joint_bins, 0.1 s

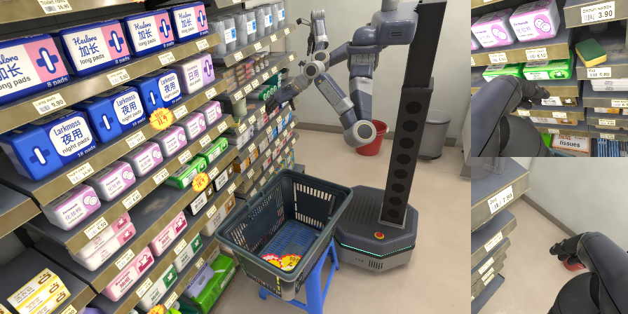R joints -31 78 52 102 -82 -96 20, 479 -344 1095, 18 15 -97, 19 -98 -11, 96, tips 15 -12 123, 21 106 124, 4 106 125, -13 107 122, -28 104 102. L joints -83 -44 115 134 47 -91 43, 389 331 1011, 24 -26 -93, -87 -49 -9, 96, tips 15 11 123, 21 -104 125, 4 -104 125, -12 -104 122, -28 -102 103. Torso joints 573. Camera -108 1431 1508, 50 -70 -51, -85 -51 -14

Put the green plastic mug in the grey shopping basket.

128 128 128 128 128 128 128 255 128 128 128 128 128 128 128 128 128 128 128 128 128 128 128 126 146 109 130 97 135 144 255 128 128 128 128 128 128 128 128 128 128 128 128 128 129 129 128
